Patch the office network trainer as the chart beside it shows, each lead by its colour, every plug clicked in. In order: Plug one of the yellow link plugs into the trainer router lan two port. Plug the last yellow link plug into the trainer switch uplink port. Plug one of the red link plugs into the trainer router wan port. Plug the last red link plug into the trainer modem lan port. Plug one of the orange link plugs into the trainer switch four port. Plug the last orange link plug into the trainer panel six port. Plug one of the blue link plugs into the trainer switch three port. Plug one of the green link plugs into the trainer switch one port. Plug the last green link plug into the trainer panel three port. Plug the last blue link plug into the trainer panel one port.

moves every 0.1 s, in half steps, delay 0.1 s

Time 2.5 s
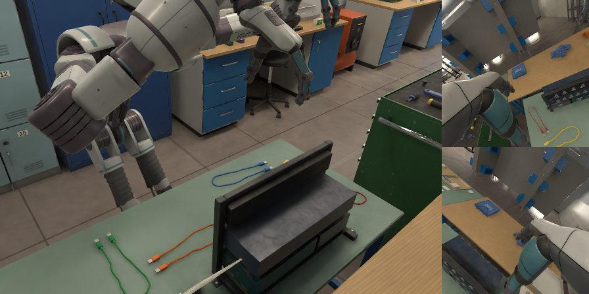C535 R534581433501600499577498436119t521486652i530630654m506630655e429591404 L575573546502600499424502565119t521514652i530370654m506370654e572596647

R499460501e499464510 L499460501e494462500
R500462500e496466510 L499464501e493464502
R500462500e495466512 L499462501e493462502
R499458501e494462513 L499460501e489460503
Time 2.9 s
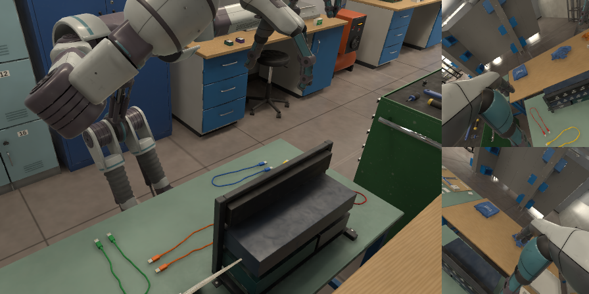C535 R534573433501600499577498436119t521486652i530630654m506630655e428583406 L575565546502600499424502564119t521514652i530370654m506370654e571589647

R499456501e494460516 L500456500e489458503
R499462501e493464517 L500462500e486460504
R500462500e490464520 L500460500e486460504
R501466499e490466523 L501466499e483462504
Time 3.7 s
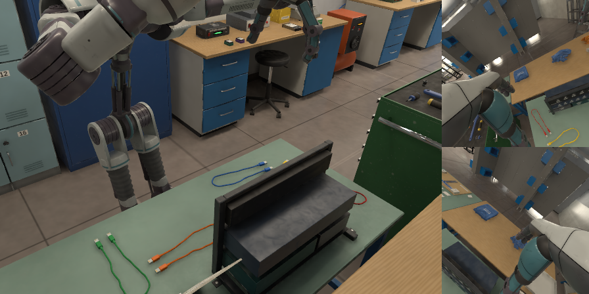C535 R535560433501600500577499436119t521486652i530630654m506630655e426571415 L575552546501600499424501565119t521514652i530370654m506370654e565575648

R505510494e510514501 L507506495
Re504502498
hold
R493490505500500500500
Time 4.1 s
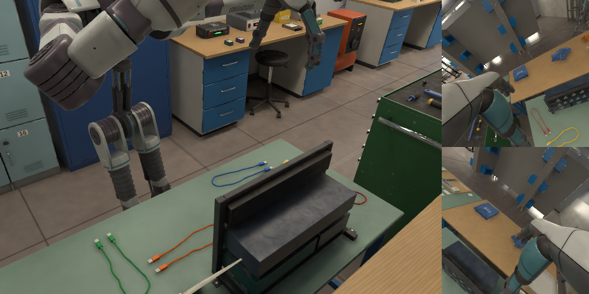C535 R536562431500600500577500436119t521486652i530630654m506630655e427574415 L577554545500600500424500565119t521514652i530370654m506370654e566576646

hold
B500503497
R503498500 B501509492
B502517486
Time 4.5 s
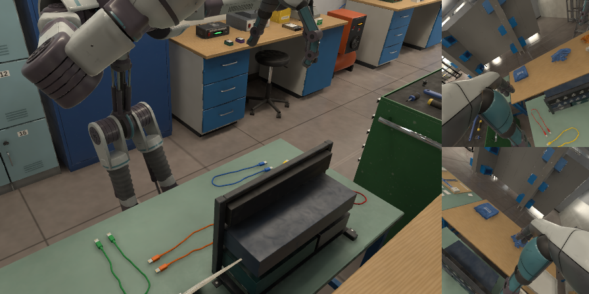C535 R534562432500600500576500435119t521486652i530630654m506630655e426573416 L576553544501600500424501565119t521514652i530370654m506370654e567576646

B503524481
B503529476
L504498508 B504532473
B504534471
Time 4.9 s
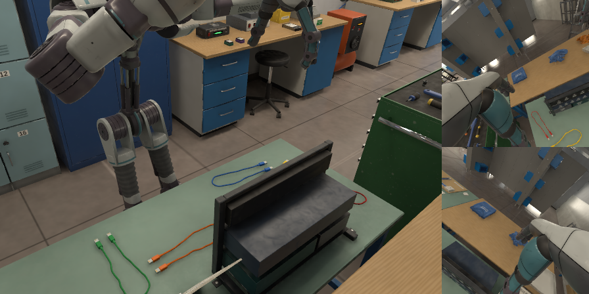C535 R534562432500600500572500430119t521486652i530630654m506630655e425573423 L584553542500600500429500570119t521514652i530370654m506370654e581576644

B504535470
B504533471
B504530474
B503526478
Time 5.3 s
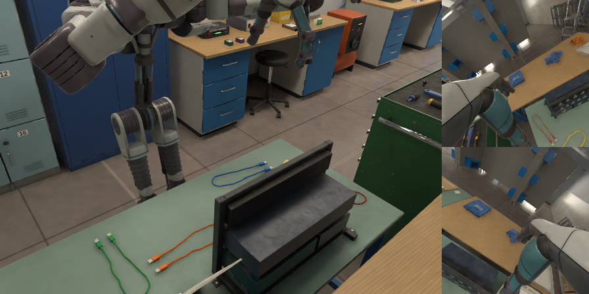C535 R533562433500600500565500424119t521486652i530630654m506630655e423573433 L591553538500600500435500576119t521514652i530370654m506370654e597576639

B502520483
B502513489
hold
hold
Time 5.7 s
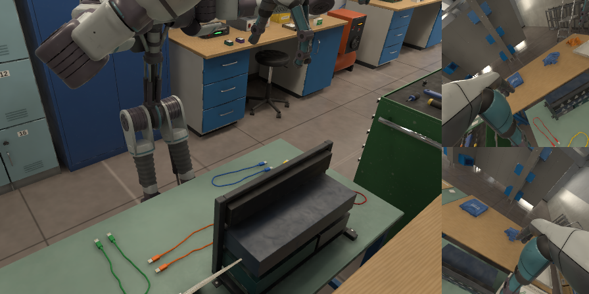C535 R533561433500600500563500422119t521486652i530630654m506630655e423573437 L595553536500600499438500578119t521514652i530370654m506370654e604576637

hold
hold
hold
hold
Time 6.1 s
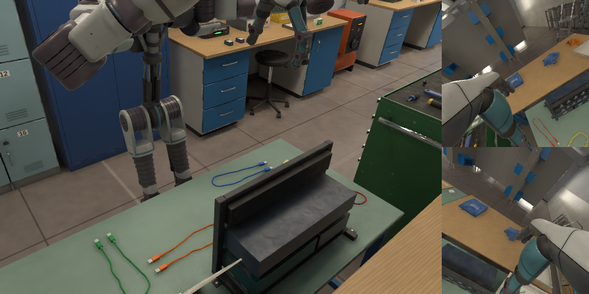C535 R532562432500600500563500422119t521486652i530630654m506630655e423573437 L594553535500600500437501578119t521514652i530370654m506370654e603576637

hold
hold
hold
hold
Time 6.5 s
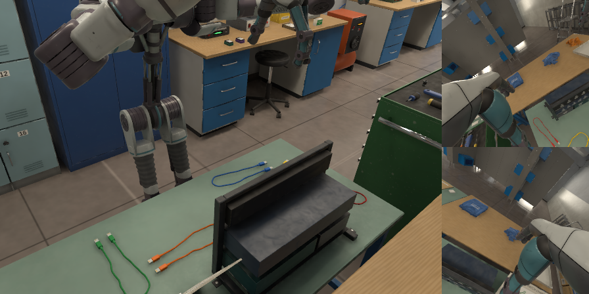C535 R533562433500600500563500422119t521486652i530630654m506630655e423573437 L594553536500600500437501578119t521514652i530370654m506370654e603576637

hold
Lm500501500
R502500501 Li498500500m500515501
Li495500500m500553484
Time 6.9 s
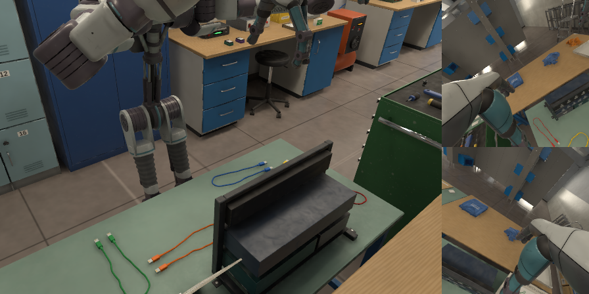C535 R532561433500600500563500422119t521486652i530630654m506630655e423573437 L594553536500600500437501578119t521514652i530370654m506373655e603576637

Li493500499m502570455
Li494500499m503554446
Lm502523460
L500500500
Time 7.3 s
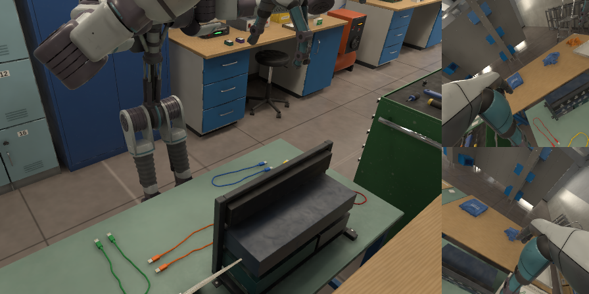C535 R532562432500600500563500422119t521486652i530630654m506630655e423573437 L594553536500600500437501578086t521514652i522371653m508444602e603576637

Lm500502492
Lm500500494
hold
Ri498500500m500488500
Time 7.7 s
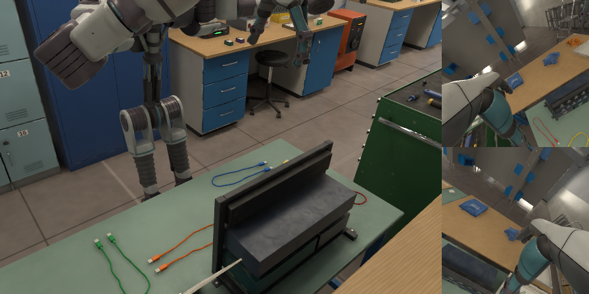C535 R533562433500600500563500422119t521486652i530630654m506630655e423573437 L594553536500600500437501578085t522514652i522371653m508445593e603576637

Ri495500500m500458491
Ri493500499m501433464
Ri494500499m503441446
Rm501468454
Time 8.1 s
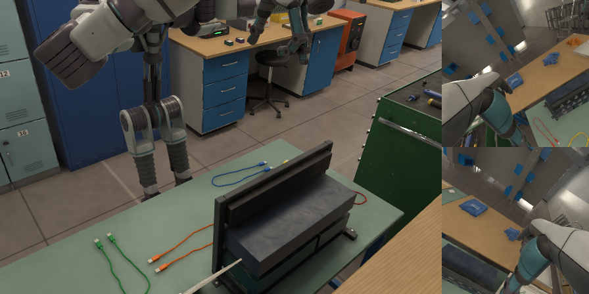C535 R532562432500600500563500422090t521486652i524629653m507564621e423573437 L594553536500600500437501578086t522514652i522371653m508445593e603576637

Rm500491478
Rm501497491
Rm501500494
Rm501500495
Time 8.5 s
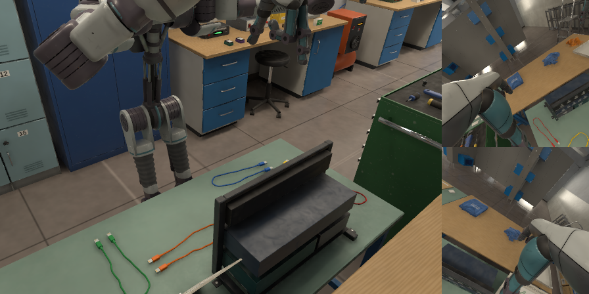C535 R532562432500600500563500422086t521486652i522629653m508554596e423573437 L594553536500600500437501578086t522514652i522371653m508445593e603576637

hold
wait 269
R498502499i500498501 L500504500i500502501
R495508497499496502500t500504501i499489502e488498497 L499520502502500497500t500496501i500511502e498498520
R488516493495490504500t500507502i500486502e473494495 L497540505503500495500t500493501i500514502e494496538
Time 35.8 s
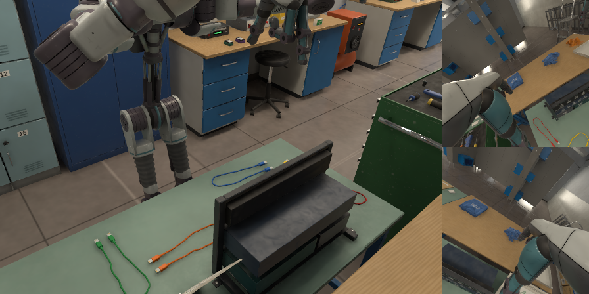C535 R532562432500600500563500422085t521486652i522629653m509554593e422573436 L594553536501600500437501578085t522514652i522371653m508445593e603576639

R480526491494486506500t500510501i500485501e456494495 L495566509507500492500t500490501i500515501e491508546
R475532487493482508500t500510501i500489500e452504495 L494586510509500489500t500490501i500511500
R468544483490478508500t500511500i500490500 L494600510510500487500t500490500i500511500
R466554480490474508500t500510500i500489500 L496606511510500487500t500489500i500511500
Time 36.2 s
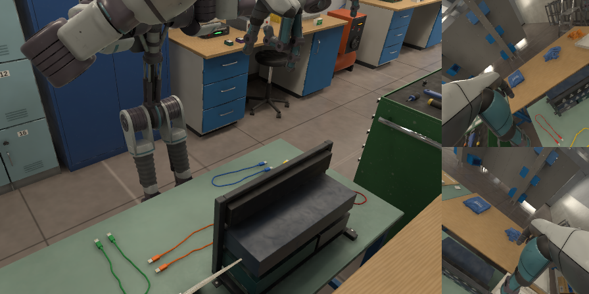C535 R528567430495600495571500430064t522498654i522610655m509554593e413574435 L594568538508600505437501578064t522502653i522390655m508445593e602579647

R463554476489472507500t500509500i500489500 L496606511510500487500t500489500i500511500
R462552478488472509500t500509500i500489500 L493604512510500487500t500489500i500511500
R461554479486472508500t500509500i500489500 L493604512510500487500t500489500i500511500
R461554479486472508500t500509500i501489500 L495604513508500486500t499490500i500511500e490522529
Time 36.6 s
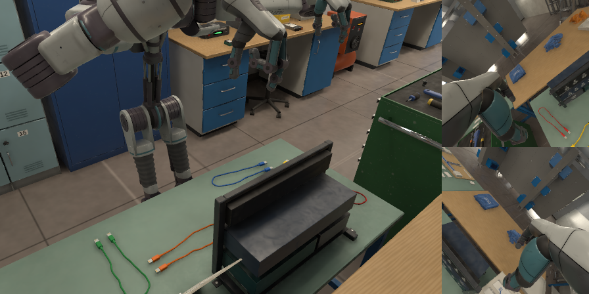C535 R520579425491598484584499446046t522510654i522596655m509554593e401581434 L593591540517598512437501578044t522489653i522404655m508445593e600586655

R461556479487472506500t500509500i501489500 L493606512510500487500t500490500i501511500e492520525
R461556479487472506500t500510500i501494500e440542504 L493606512511500486500t500490500i500506500e493522519
R459554478485472505500t500510500i501495500 L494606510511500486500t500490500i500506500e495524513
R459556478486472504500t499511499i500496500 L496608511510500487500t500490500i500504500
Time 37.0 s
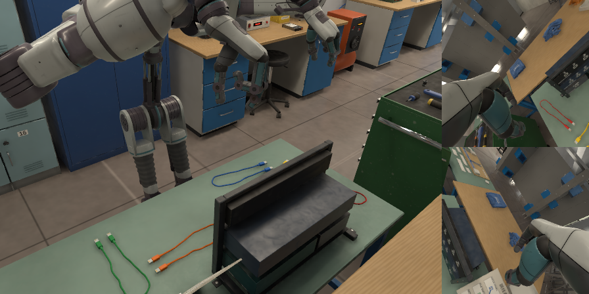C535 R512590420491596472593498464029t522521654i523585655m509554593e388589435 L592613543527594519437502578026t521476653i523415655m508445593e599590659

R458554480486472504500t500511499 L495606513510498487500t500498500i500502500
R458556480486472504500t500502499i500497499 L493608512510498487500t500494498i501509498m500500499
R459556478486472501500t501510498i502488497m500500497 L493606512509500485500t500499500i500501500m501500500
R459556478484472500500t500500501i500500501m500500499 L494606510509500485500t500496500
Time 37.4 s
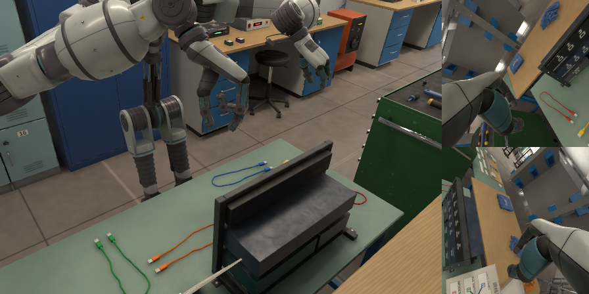C535 R503602415496592460599498485017t521531653i523580654m509554593e373595439 L592635546535590526437503577015t521469653i523421654m508445592e598598659

R458556477484472500500t500502501i500503501 L493606512511500486500m500500501e500536488
R457556479485472498500t500500501i500503501m500500501 L494608510510500487500t500496499i500503499m499500500e500536484
R457556479485472498500t500502500i500502500m500500501 L496608511511500486500t500498500i500499500
R457558479485472498500 L495608513511500486500i500499500
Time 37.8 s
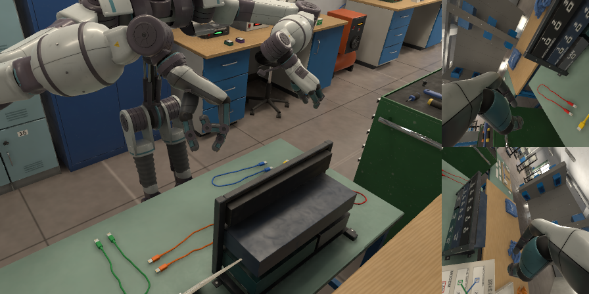C535 R495613410505586449600497505013t522534653i524580655m509554592e357599444 L591657548544584532437503577012t522466653i523421654m508445593e598606656

R458554477486472496500i499502500 L493606512511500486500
R458556477487472495500 L495608513510500487500
R456556476487470495500 L493610512510502487500e495550474
R456556476485470494500 L495608513509500485500e494548471
